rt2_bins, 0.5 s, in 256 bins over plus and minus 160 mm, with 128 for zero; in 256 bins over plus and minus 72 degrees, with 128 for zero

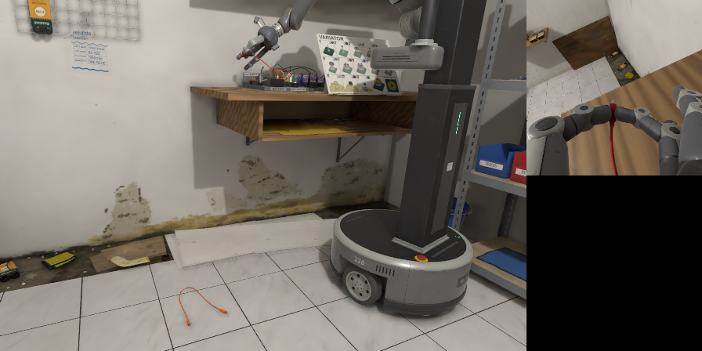R 606 464 1018, 33 74 -59, 77 -57 -28, 4, tips 0 -16 159, 30 95 176, 0 11 161, -30 95 176. Base. Camera -717 1423 928, 74 -61 -28, -63 -78 3

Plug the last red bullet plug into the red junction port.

0 118 51 136 130 184 76 255 128 128 128 128 128 128 128 128 128 128 128 128 128 128 128
